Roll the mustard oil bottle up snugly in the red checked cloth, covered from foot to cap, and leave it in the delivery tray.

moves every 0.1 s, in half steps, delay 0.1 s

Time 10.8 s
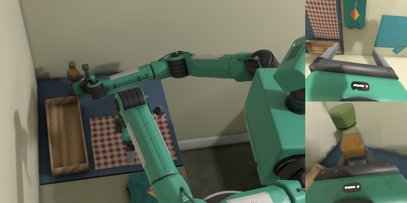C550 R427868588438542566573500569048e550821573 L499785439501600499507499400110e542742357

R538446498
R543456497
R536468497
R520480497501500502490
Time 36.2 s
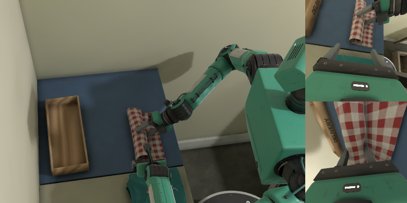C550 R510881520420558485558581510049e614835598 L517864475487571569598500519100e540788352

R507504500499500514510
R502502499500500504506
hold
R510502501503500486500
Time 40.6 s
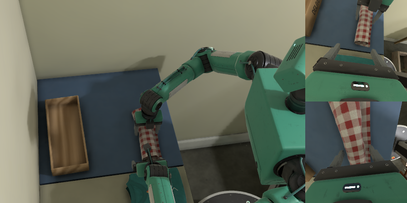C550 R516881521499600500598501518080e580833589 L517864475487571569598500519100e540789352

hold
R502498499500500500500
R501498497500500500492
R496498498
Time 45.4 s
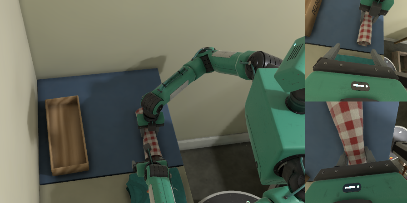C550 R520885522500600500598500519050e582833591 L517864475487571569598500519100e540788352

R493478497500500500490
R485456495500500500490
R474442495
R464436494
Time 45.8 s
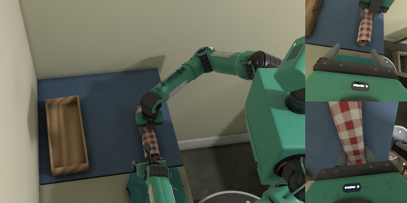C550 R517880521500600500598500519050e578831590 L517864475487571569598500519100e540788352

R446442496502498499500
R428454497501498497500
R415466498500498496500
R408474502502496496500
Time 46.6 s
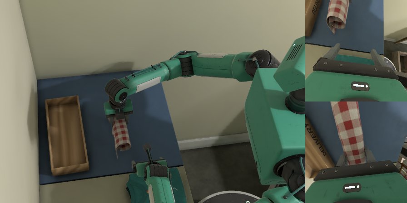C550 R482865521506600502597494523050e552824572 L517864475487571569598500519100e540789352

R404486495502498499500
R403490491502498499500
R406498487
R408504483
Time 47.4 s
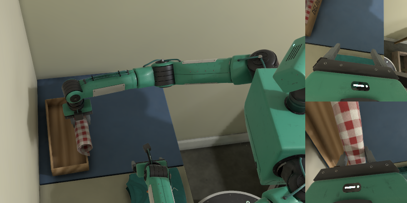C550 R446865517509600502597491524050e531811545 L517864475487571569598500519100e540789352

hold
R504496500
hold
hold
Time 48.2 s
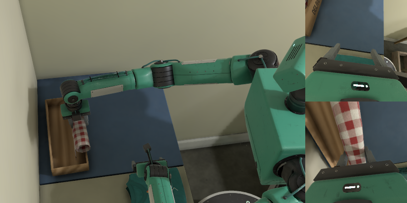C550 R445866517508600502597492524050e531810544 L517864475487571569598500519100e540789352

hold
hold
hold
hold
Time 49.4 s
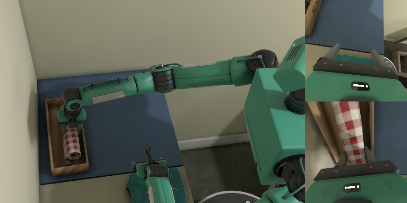C550 R434876514485599497596515525050e532815542 L517864475487571569598500519100e540789352

R481518495495500522500
R484514496495500519500
R489510497497500514500
R492504495497500511500
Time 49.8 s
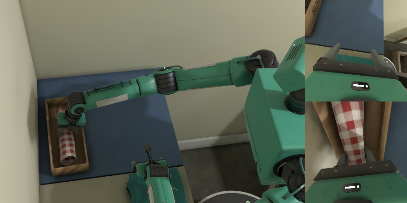C550 R428882513468595492592533523050e536820544 L517864475487571569598500519100e540789352

R498500497
R502498499
R502498499
hold
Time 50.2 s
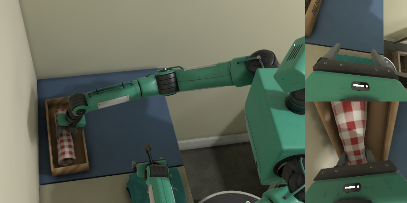C550 R427882512465593492590536523050e536821544 L517864475487571569598500519100e540789352

hold
hold
R502500499500500500514
hold
hold
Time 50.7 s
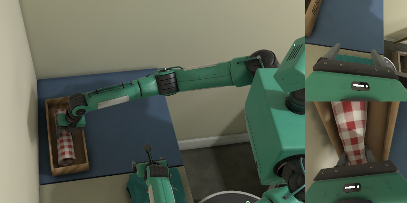C550 R427882512465593492591536523063e536821544 L517864475487571569598500519100e540789352

hold
R505492501
R511476503
R519456505
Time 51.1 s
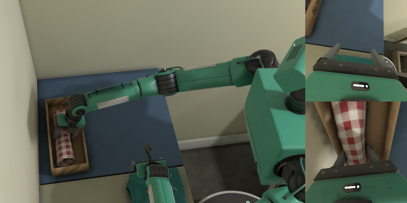C550 R427882512465593492591536523064e536821544 L517864475487571569598500519100e540789352

R528436504
R535426507
R545422508
R552424508
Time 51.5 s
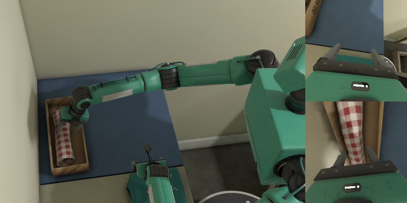C550 R434868514465593492590536523064e540821556 L517864475487571569598500519100e540789352

R559426509
R562428509
R554440507
R540458504
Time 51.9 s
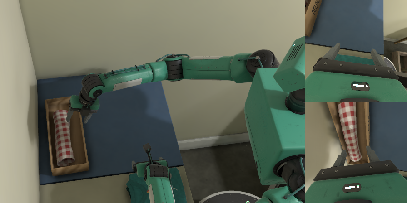C550 R444854516465593492590536523064e544820565 L517864475487571569598500519100e540789352

R522478501
R509490499
R503496498500500500500
hold
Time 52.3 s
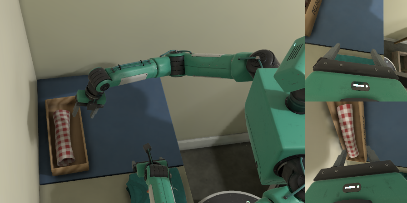C550 R450849516465593492591536523064e546819569 L517864475487571569598500519100e540789352

hold
hold
hold
hold
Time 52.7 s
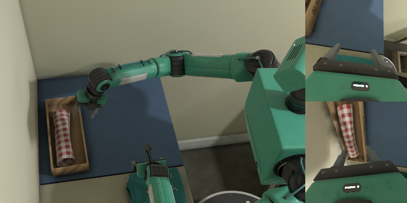C550 R450849516465593492590536523064e546819569 L517864475487571569598500519100e540789352

hold
hold
hold
hold
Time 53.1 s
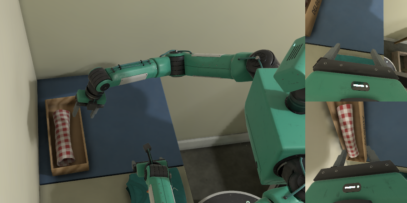C550 R450849516465593492590536523064e546819569 L517864475487571569598500519100e540789352

done
